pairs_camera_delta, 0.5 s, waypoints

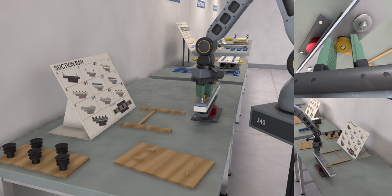R 229 -18 1125, 0 96 27, -87 13 -47, 29. Base. Camera 416, 0 -96 -27

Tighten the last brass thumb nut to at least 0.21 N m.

position x=+0 y=+1 z=+0 rotation rx=+0.0 ry=+47.9 rz=+13.2 grip=-10 | base forward=+0 left=+0 turn_left=+0.0
